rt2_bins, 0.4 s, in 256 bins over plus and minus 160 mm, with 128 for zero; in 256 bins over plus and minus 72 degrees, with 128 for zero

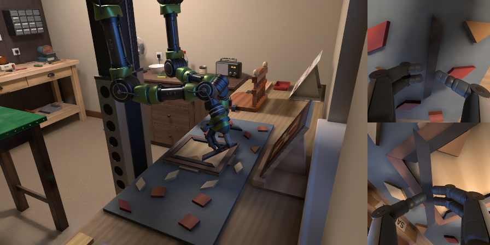R 502 -169 64, -1 0 -100, -92 40 1, 10, tips 0 -13 129, 12 14 131, -12 14 131. L 402 141 35, 0 0 -100, -4 100 0, 18, tips 0 19 129, 12 -17 131, -12 -17 130. Base. Camera 841 -1023 581, -46 80 -39, 87 48 -5

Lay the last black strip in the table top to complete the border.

0 130 139 118 128 128 156 255 128 128 128 128 128 128 128 128 128 128 128 128 128 128 128 218 128 128 128 128 128 128 128 128 128 128 128 128
